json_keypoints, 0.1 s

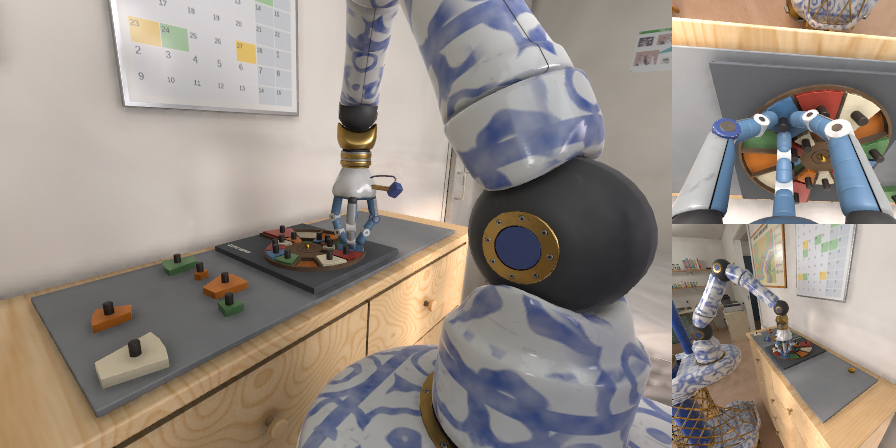R 433 -247 51, 2 0 -100, 45 89 0, 18, tips 0 -17 147, 15 8 147, -15 9 147. Base. Camera 25 283 266, 63 -73 -27, -76 -65 2
{"arm": {"points": [431.2, -246.2, 170.7, 424.7, -263.5, 50.6, 441.7, -229.5, 50.8], "thumb": [0.0, -17.3, 146.6], "index": [14.5, 8.4, 146.5], "middle": [-14.7, 8.6, 146.7]}, "base": [0.0, 0.0, 0.000]}

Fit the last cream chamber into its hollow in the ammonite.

{"arm": {"points": [431.1, -245.2, 181.5, 423.9, -263.9, 61.4, 442.3, -227.1, 61.6], "thumb": [0.0, -19.3, 146.6], "index": [16.5, 9.4, 146.5], "middle": [-16.7, 9.6, 146.7]}, "base": [0.0, -0.1, 0.000]}
